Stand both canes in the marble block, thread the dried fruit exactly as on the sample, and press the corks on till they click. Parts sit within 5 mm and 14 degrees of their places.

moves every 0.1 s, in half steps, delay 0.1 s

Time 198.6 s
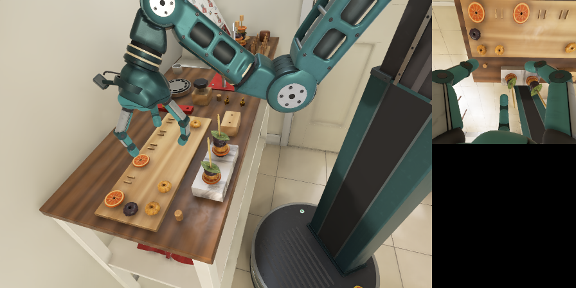C543 R459585344500600500570500571085t500443652i541524652m458524653e528561353

R492580496t500509500i496498500m504497500
R499580498501496502500t500511500i497498500m504498500
R499574498t500501500i498499500
R499558498t500503500i493496499m508496499
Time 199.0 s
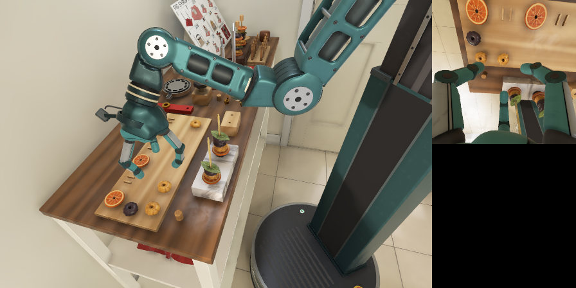C543 R457602342500600500567500574069t500454652i536521652m464521653e532562353

R499538498t500502500i499499500m501500500
R500520500t500505500
R500508500t500505500
Rt500502500i498499500m502499500
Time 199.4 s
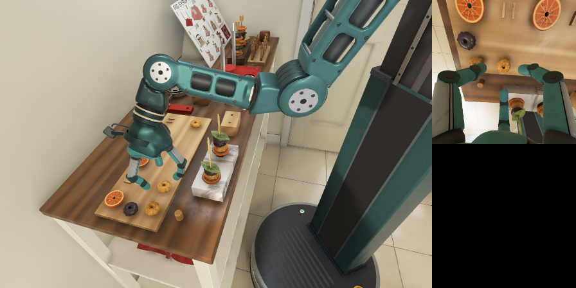C543 R456610342500600500567500574064t500457652i534519652m467519653e533563353

Rt500504499i493496498m507496498
Rt500502500i501500500m499500500
Rt500501500
hold
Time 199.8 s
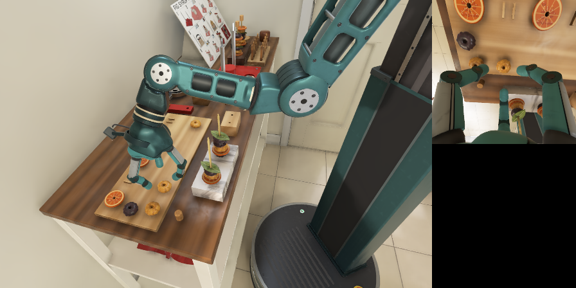C543 R456610342500600500567500574057t500461652i531518652m469518652e533563353

hold
R498512501t500502500i498499500m503498500
R497524500t500505500i496498500m504497500
R497534500
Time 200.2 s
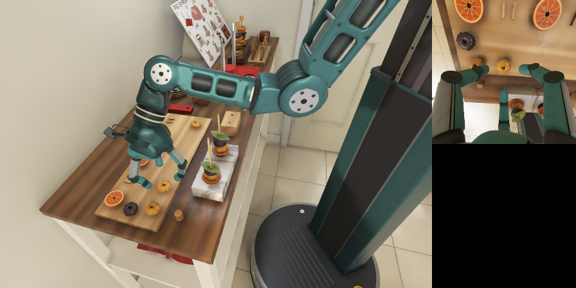C543 R456612342500600500567500574060t500461652i533519652m467519653e533563353

R497538500t500505500i496498500m504497500
R497534500t500504500i496498500m504497500
R500526500t500504500i496498500m504497500
R500518500t500504500i496498500m504497500
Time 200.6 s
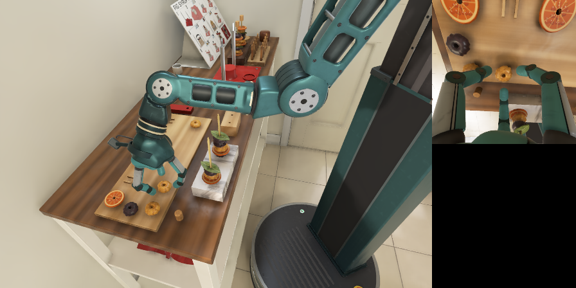C543 R455619342500600500567500574049t500467652i529517652m472516653e533563353

R500512500t500504500i496498500m504497500
Rt500504500i496498500m504497500
Rt500504500i496498500m504497500
R500500500t500504500i496498500m504497500
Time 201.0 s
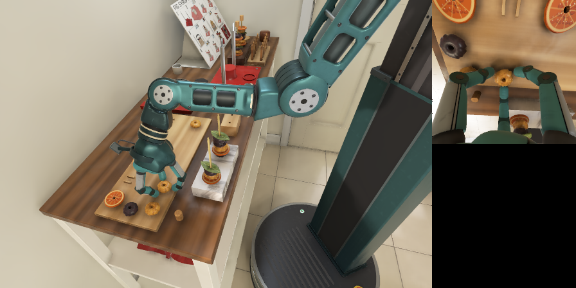C543 R455621342500600500567500574038t500472652i524514652m477513653e533563353

R500498500t500504500i496498500m504497500
R500486500t500502500i499499500m502499500
R503468500500502500500t500503499i496498498m504497498
R508446501500504500500t500506497i492495496m509495495
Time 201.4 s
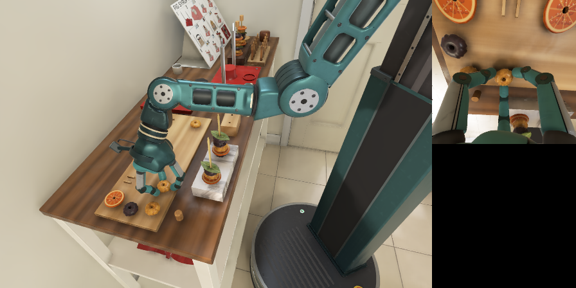C543 R455619342500600500567500574034t500475653i523513653m479512653e534563353

R515428504500508500500
R526414508500514500500
R537408510500520500500m507496497
R543406511499522498500
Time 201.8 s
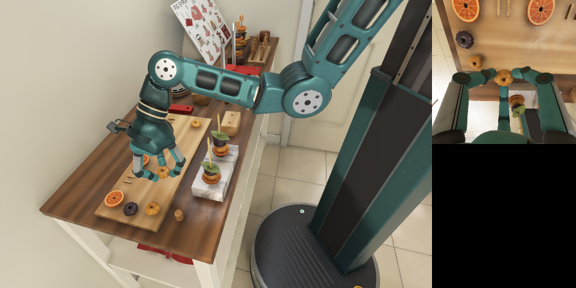C543 R460603343499600500573501568031t500476652i521512652m481511652e537564353

R543408511499522498500
R539416509502522499500
R533428508502520499500
R522450506500514497500
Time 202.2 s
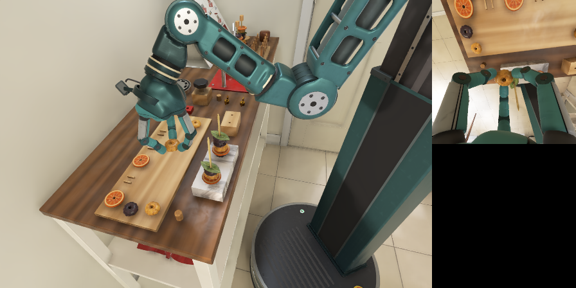C543 R469584345499600500583501556031t500476652i521512652m481511652e537565353

R514470505500508497500
R507484502
R503492500
hold
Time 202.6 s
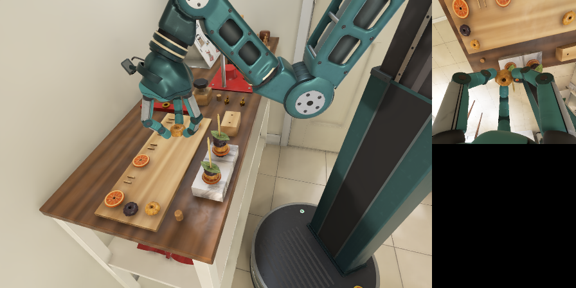C543 R472578346500600500586500551031t500476652i521512652m481511652e536564353

R500498500
hold
hold
hold
R512500499
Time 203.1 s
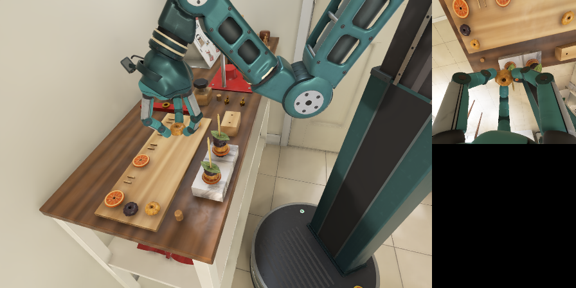C543 R472577346500600500586500551031t500476652i521512652m481511652e536564353

R528500497
R545500497
R555500497
R553502498
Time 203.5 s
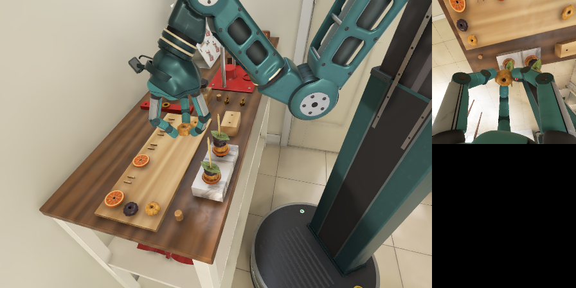C543 R478577345500600500586500551031t500476652i521512652m481511652e542566353

R543502498
R529506499
R517510500
R507514500
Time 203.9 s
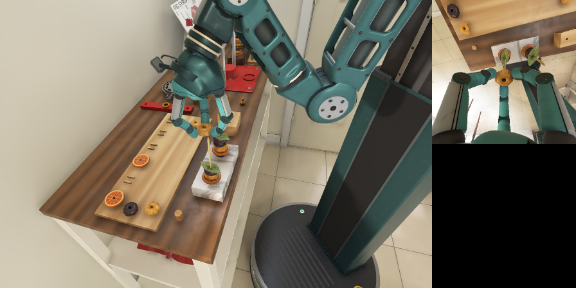C543 R487578345500600500586500551031t500476652i521512652m481511652e549568352

R503516500
R502520499
R500524500
R498534501
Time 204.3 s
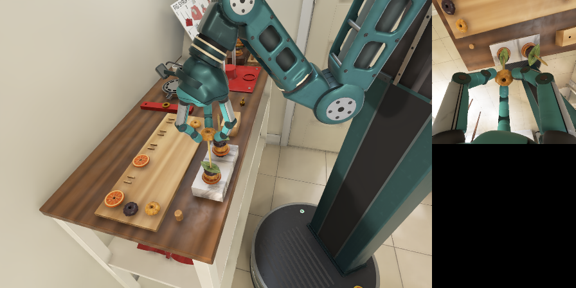C543 R487582345500600500586500551031t500476652i521512652m481511652e553568352

R497542502i493495497m506496498
R497556502i493495497
R498566501i493495497
R498566501i494495497
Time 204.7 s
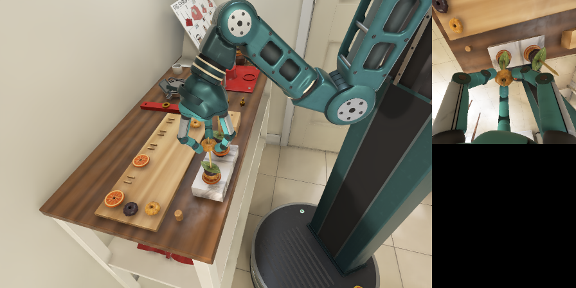C543 R487593345500600500586500551031t500476652i521512652m481511652e559569352

R496560501i494495497
R497546500i494495497
R500530500i494495498m507496497
R500514500i494495498
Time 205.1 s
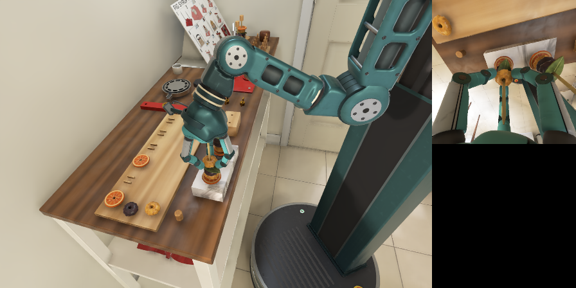C543 R486604345500600500586500551031t500476652i521512651m480511652e564569352

Ri494495498
R500500500i494495497
Ri494495497
Rt500504499i496496498m505497498
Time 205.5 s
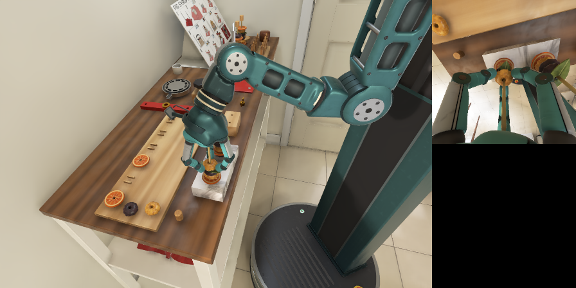C543 R486605345500600500586500551031t500476652i521512652m480511652e564569352

R500498500t500501500i499499500m502499500
R500494500t500499500i501500500m499500500
R500482500t500499500i501501500m499501500
R500468500t500498500i502501500m498501500
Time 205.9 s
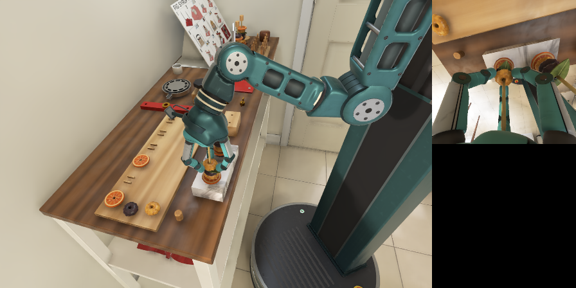C543 R486605345500600500586500551033t500474652i522513652m479512653e563569352

R498442501t500498500i502501500m498501500
R497422500t500494500i505503500m494504500
R492414496t500489500i510506500m489506500
R482426489500498500500t500489500i510506500m489507500
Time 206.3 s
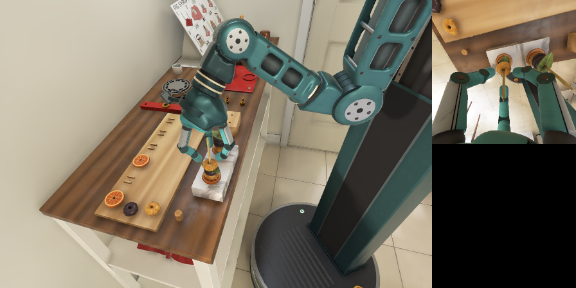C543 R486591345500600500586500551042t500470652i525515652m476514653e555569352

R460470477500496500500
R441520467499494498500
R430550460499494498500
R426564458500494500500
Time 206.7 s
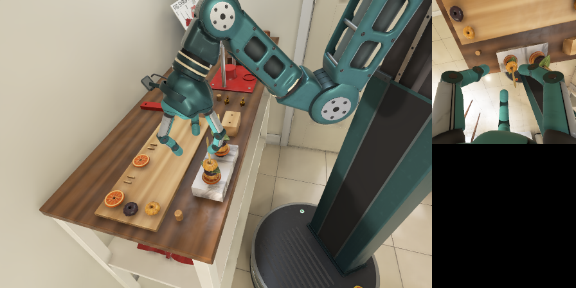C543 R476588340500600500584500554062t500461652i534520652m466520653e545567351

R426568458501492502500
R426568458500492503500
R431562461500494503500
R441554467498494501500
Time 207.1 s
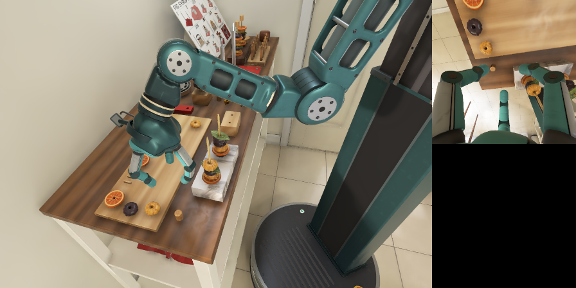C543 R460602331501600500581499558062t500461652i534520652m466520653e535564348

R458540477
R474526485500498503500
R487514492
R496506498
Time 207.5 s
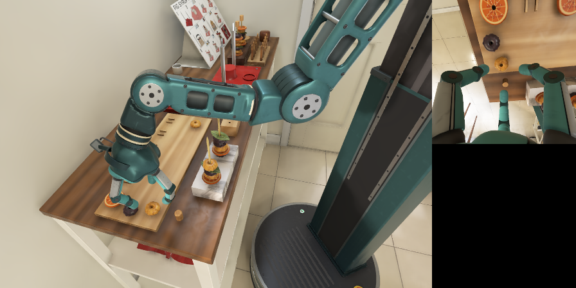C543 R452609327500600500580499560062t500461652i534520652m466520653e530562347

R498502501
hold
hold
R499500498
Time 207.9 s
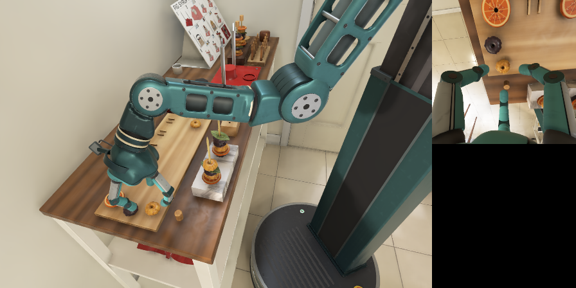C543 R452610327500600500580500560062t500461652i534520652m466520653e530562347

hold
hold
R498512501t500502500i498499500m503498499
R497524500t500504500i496498500m505497499
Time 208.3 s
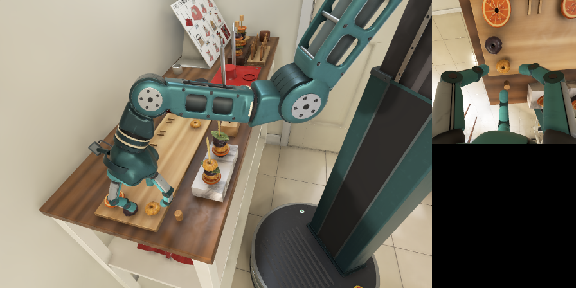C543 R451611327500600500580500560062t500461652i534520652m466520653e530562347

R496534498t500504500m504497500
R496536498t500504500i496498500m504498500
R497534500t500504500i496498500m503498500
R500528500t500504500i496498500m504498500
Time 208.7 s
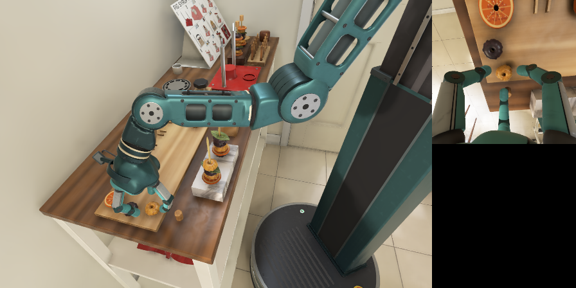C543 R451618326500600500580500560051t500466652i530517652m471517652e530561346

R500518500t500504500i496498500m504498500
R500510500t500504500i496498500m504498500
R500504500t500504500i496498500m504498500
R500502500t500504500i496498500m504498500
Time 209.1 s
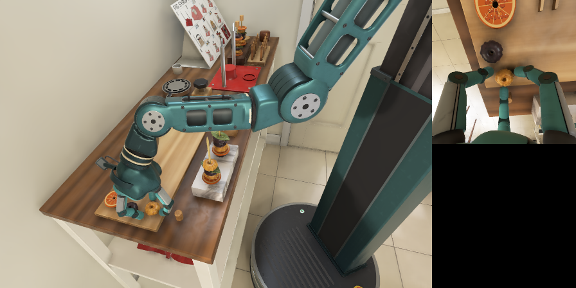C543 R451621326500600500580500560041t500471652i525514652m475514652e530561347

Rt500504500i496498500m504498500
R500498500t500504500i496498500m504498500
R500486500t500504500i496498500m504498500
R501470502t500499500i499500500m501500500
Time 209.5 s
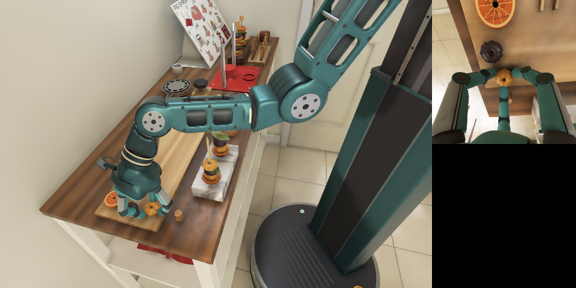C543 R451620326500600500580500560034t500475652i522513653m479512653e530561347

R506452505t500503499i495497498m505497498
R512438513500502500500t500506497i492495496m508495496
R526428525500504500500
R539426539499506498500t500507498m508495497
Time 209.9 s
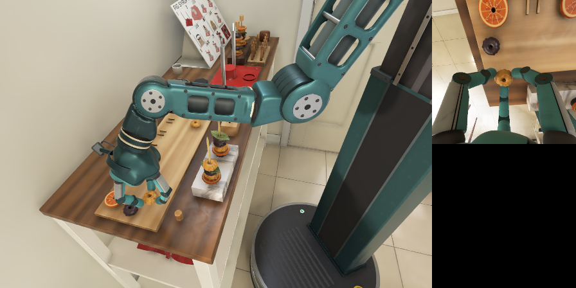C543 R454607329499600500580501559031t500476652i521512652m480512652e533563348

R544426542499508498500t500506498
R545426544502508499500
R545424544502506499500
R544428542500506497500
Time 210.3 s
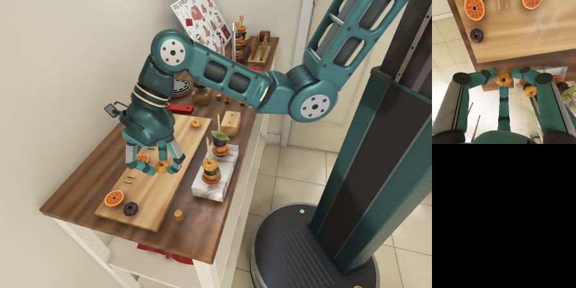C543 R463591338499600500584501555031t500476652i521512652m480511652e537564351

R537434537500506497500
R531446532500506497500
R522462523
R514476515500502500500
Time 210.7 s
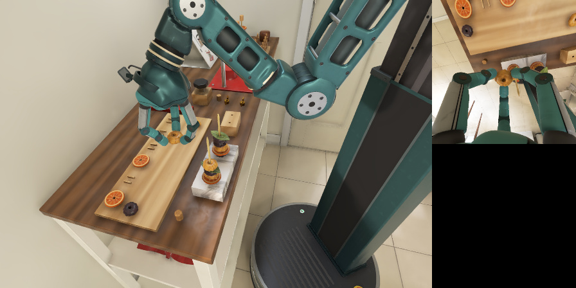C543 R471579345500600500586500552031t500476652i521512652m480511652e536564353

R505488506500502500500
R502494503
hold
hold
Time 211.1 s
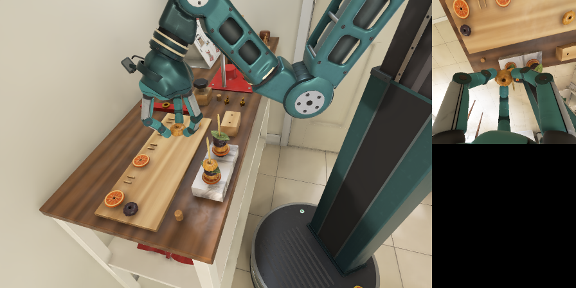C543 R472577346499600500586501551031t500476652i521512652m480511652e536564353

hold
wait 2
R512500499
R526500498
R543500498
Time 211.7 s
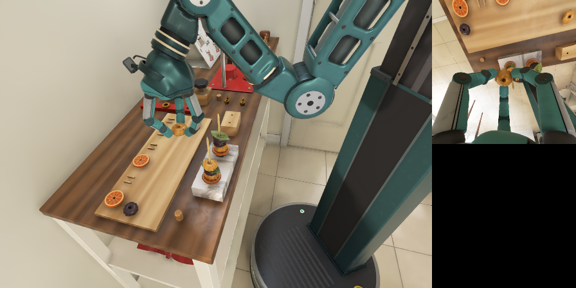C543 R474578346500600500586501551031t500476652i521512652m480511652e538565353

R552498499
R550500497
R542502499
R529506499
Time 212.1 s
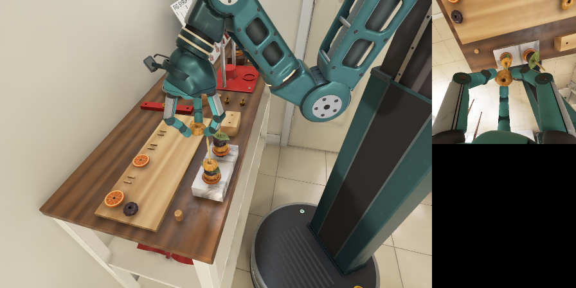C543 R484578345499600500586501551031t500476652i521512652m480511652e546567353

R514508499
R506512498
R502516499i493495497
R500522500i493495497
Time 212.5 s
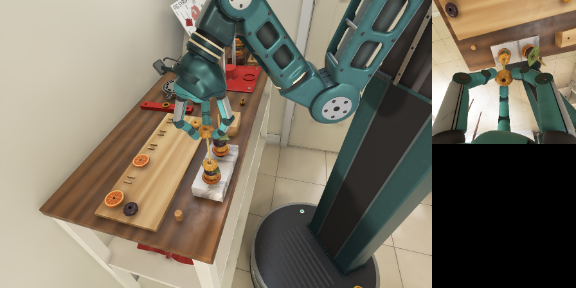C543 R487580345500600500586500551031t500476652i521512652m480511652e550568352

R500526500i493495498
R501538502i493495498
R501550502i493495497
R498562501i493494497
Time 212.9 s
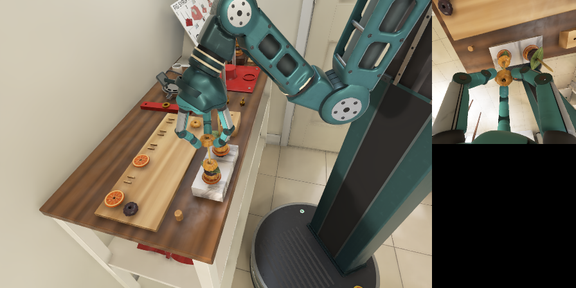C543 R487588345500600500586500551031t500476652i521512652m480511652e556569352

R498570501i493494497
R500558500i493494497m507495497
R500540500i494494497m507495497
R498520501i494494497m507495497
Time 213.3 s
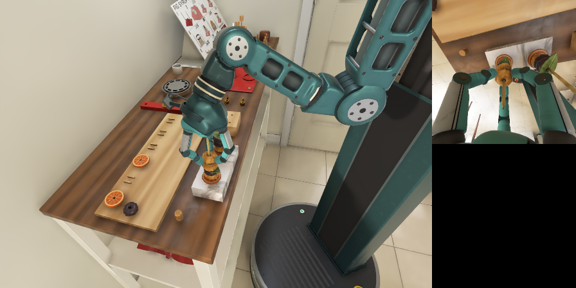C543 R486600345500600500586500551031t500476652i521512652m480511652e562569352

R500506500i494494497m507495497
Ri494494497m507495497
Ri494494497m507495497
Rt500504499i495496498m505496498
R500498500t500501499i498498499m502499499
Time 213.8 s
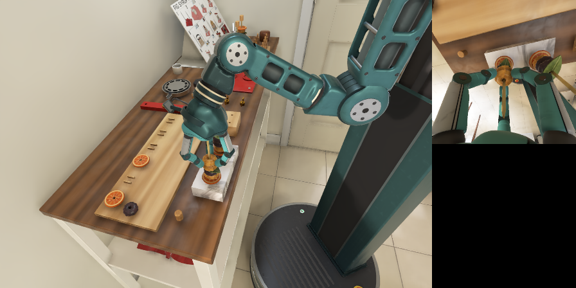C543 R486601345500600500586500551031t500476652i521512652m480511652e562569352

R500494500t500499500i501500500m499500500
R500482500t500499500i501501500m499501500
R500466500t500498500i502501500m498501500
R500442500t500498500i502501500m498501500
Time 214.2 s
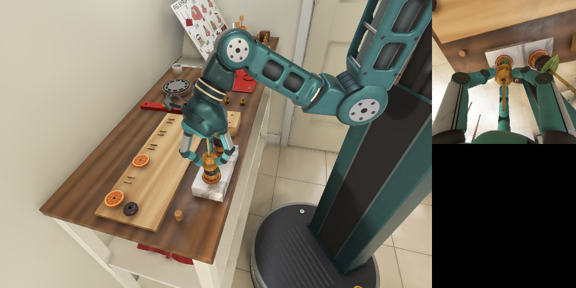C543 R486597345499600500586501551035t500474652i522513652m478512652e561569352

R496422501t500494500i505503500m494503500
R480418507t500489500i510506500m490506500
R461428514t500484500i513508500m486508500
R436460525t500485500i514508500m486508500
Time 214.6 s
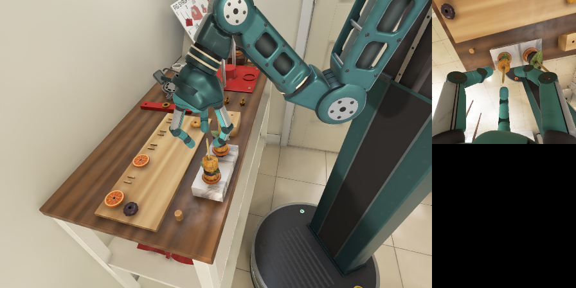C543 R482581347499600500586501551055t500463652i531518653m470518652e547567353

R417494532m490506500
R409526535
R411546534
R415562533
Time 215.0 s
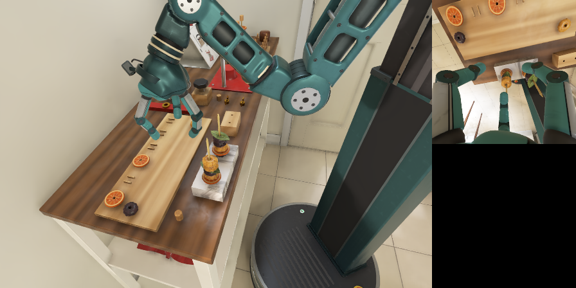C543 R464585354501600500586500551076t500454652i540523652m460523652e534563356

R418570531
R420572530
R421572528
R427568527
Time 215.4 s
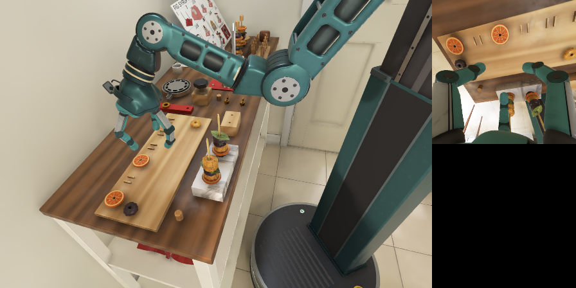C543 R447599361501600500586500551076t500454652i540523652m460523652e524558359

R436560525
R454542519
R473526510
R488514504
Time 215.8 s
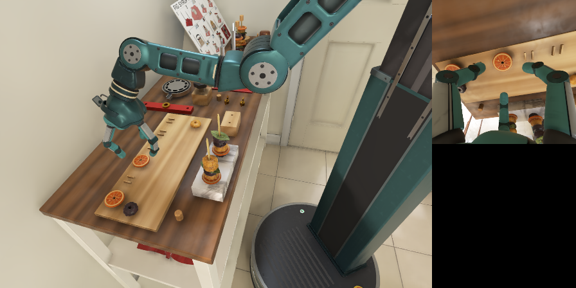C543 R436609366500600500586500551076t500454652i540523652m460523652e516553362

R494506502
hold
R500502500
hold
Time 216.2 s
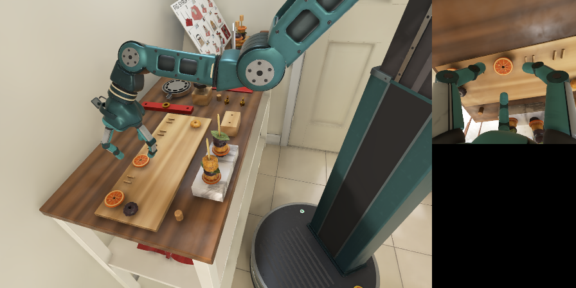C543 R436610366500600500586500551076t500454652i540523652m460523652e516552362

hold
hold
R497512500t500505500i496497500m504498500
R496524498
R496534498m504497500
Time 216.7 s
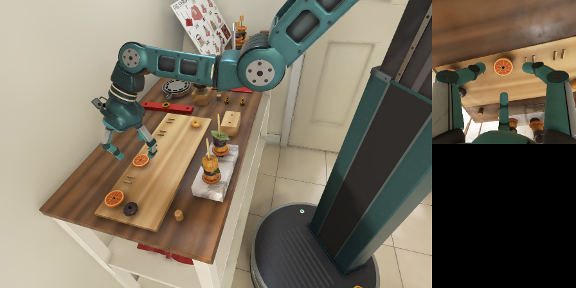C543 R435612366500600500586500551073t500456652i539522653m461522653e515552362

R496538501t500505500i496497500m504497500
R497534500t500505500i496497500m504497500
R498526501i496497500m504497500
R500518500t500504500i495497500m504497500
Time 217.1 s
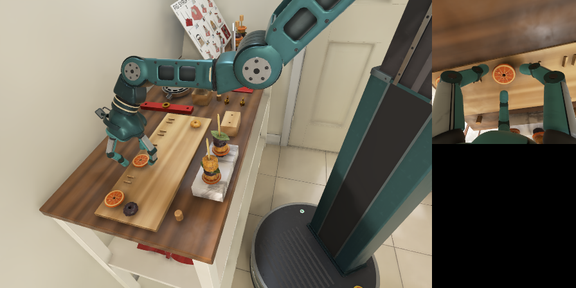C543 R435619366500600500586500551061t500462652i534520653m466520653e514551362

R500512500t500504500i495497500m504497500
Rt500504500m504497500
Rt500504500i496497500m504497500
Rt500504500i496497500m504497500
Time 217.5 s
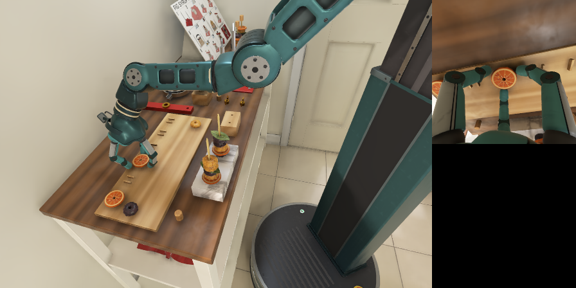C543 R435621366500600500586500551051t500466652i529517653m471517653e513551362

R500498500t500504500i496497500m504497500
R500484500t500501500i498499500m501499500
R503466498t500502499i496497498m504497498
R514448492500498500500t500506498i491495497m509495497
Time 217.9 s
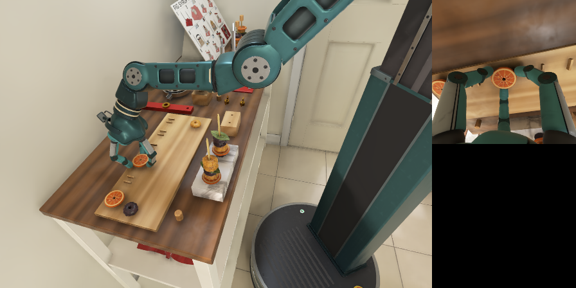C543 R434619366499600500586501551046t500469653i527515653m473516653e515552362

R529434486m509495497
R550430473
R565432464502498499500
R573434461m507496497
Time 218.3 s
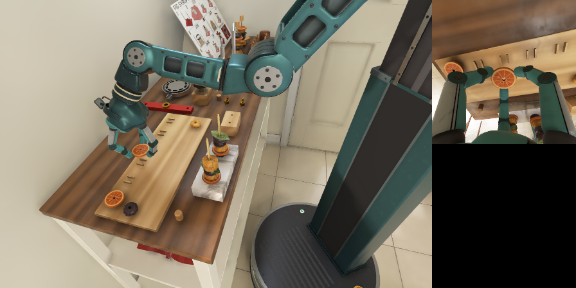C543 R442605361499600500585501552044t500469652i526515652m474515652e524558359

R576432461499496498500
R576432461
R573434461
R567438463500498497500
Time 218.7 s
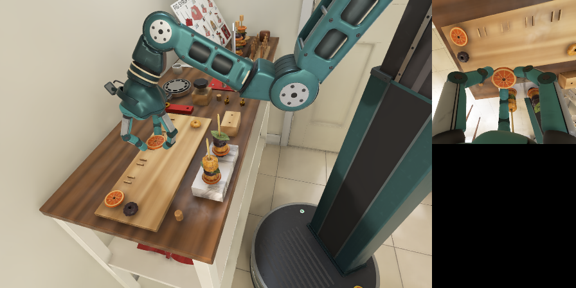C543 R458590353498600500584501554043t500469652i525515652m474515652e533563355

R559446469500496497500
R542462476
R525478486
R512488493
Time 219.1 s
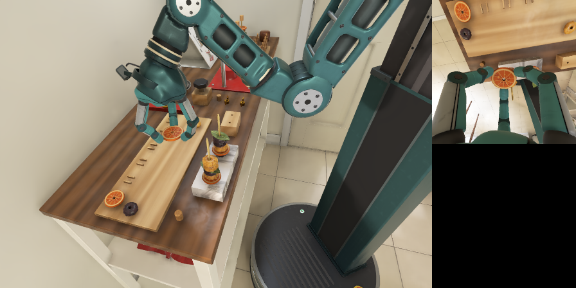C543 R469580346499600500583501555043t500469652i525515652m474515652e536564353

R505494496
hold
hold
hold
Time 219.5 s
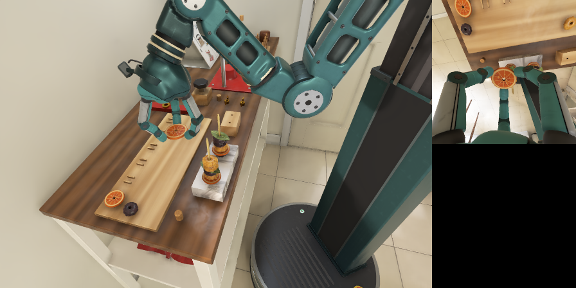C543 R470579346500600500583500555043t500469652i525515652m474515652e536564353

Rt500506498i493495497m506496498
hold
Ri493495497m506496498
Ri493495497m506495498
Ri494495497m506495498
